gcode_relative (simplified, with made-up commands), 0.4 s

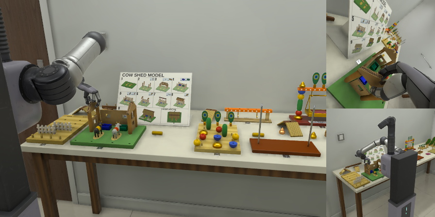R 496 -53 918, -3 -2 -100, 3 -100 2, 24, tips 12 21 104, 20 57 105, 4 58 105, -8 34 55. Base. Camera -631 -636 1296, 93 20 -32, 20 -98 -3

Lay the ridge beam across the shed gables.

G91 G1 X-0.6 Y-0.6 Z23.3 A0.0 B0.0 C0.0 S23.6
